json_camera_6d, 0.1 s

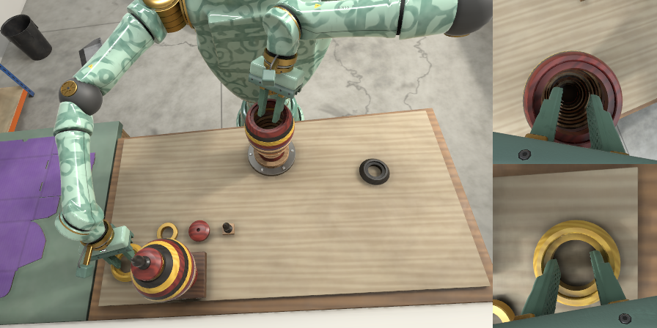R -320 258 790, 18 67 72, -97 25 0, 35. L 54 -121 713, -11 72 69, -84 -43 32, 29. Base. Camera 1679, -11 -43 -90
{"right": {"position": [-0.320, 0.258, 0.790], "rotation": [0.178, 0.694, -0.697, -0.968, 0.251, 0.003], "gripper": 0.035}, "left": {"position": [0.054, -0.121, 0.713], "rotation": [-0.524, 0.545, -0.654, -0.844, -0.432, 0.317], "gripper": 0.029}, "base": [0.000, 0.000, 0.000]}

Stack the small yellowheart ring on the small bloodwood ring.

{"right": {"position": [-0.315, 0.238, 0.781], "rotation": [0.186, 0.693, -0.697, -0.966, 0.259, 0.000], "gripper": 0.037}, "left": {"position": [0.057, -0.132, 0.701], "rotation": [-0.524, 0.544, -0.655, -0.844, -0.432, 0.317], "gripper": 0.029}, "base": [0.000, 0.000, 0.000]}
